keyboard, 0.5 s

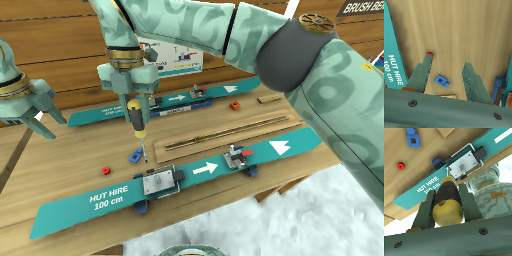R -135 255 259, -4 96 -27, 99 0 -14, 33. L -391 311 275, 0 100 0, -2 0 100, 46. Base. Head 0 49. Camera 507, 0 75 66, 100 0 0

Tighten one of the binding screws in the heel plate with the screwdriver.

R> a8 f1 s7 i1 q13 x33
